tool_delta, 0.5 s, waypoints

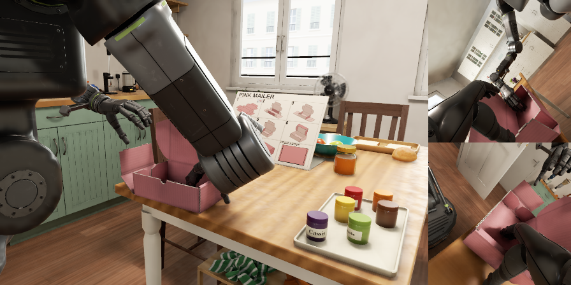R -14 336 807, 3 100 7, -90 0 44, 96, tips 15 -12 123, 21 106 124, 4 106 125, -13 107 122, -28 105 102. L -236 180 903, 60 79 -13, -61 55 56, 93, tips 15 6 124, 21 -102 125, 4 -102 125, -12 -103 122, -28 -102 104. Base. Camera 353, 0 22 97, 100 -1 0

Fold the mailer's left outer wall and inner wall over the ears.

R500500502501500500500t500501501i500500500m500501500r500500500l500500500 L493596500500507509461t500481500i500520500m500520500r500523500l500516506 B500500499
